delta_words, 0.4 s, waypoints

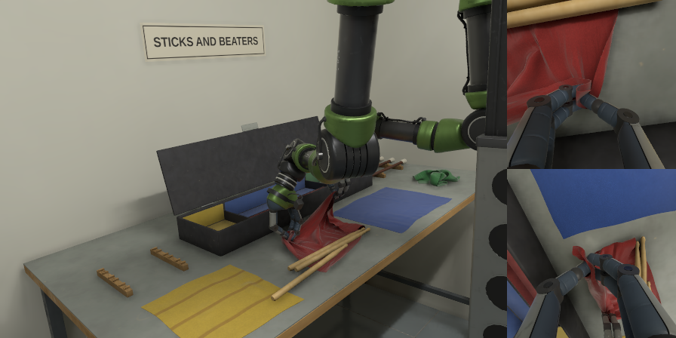R 234 396 1224, 0 100 0, 55 0 -84, 0, tips 0 -7 145, 12 3 147, -12 2 146. L 52 463 1070, 0 100 0, -88 0 -47, 0, tips 0 -7 139, 12 -15 144, -12 -15 145. Base. Camera 1295, -2 24 97, 100 8 0

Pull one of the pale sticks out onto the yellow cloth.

R left 2 down 2 away 1 tipaway 0t500529482i500476486m500477487 L down 2 away 1 tipaway 0t500486490i500515494m500519491 B500500500
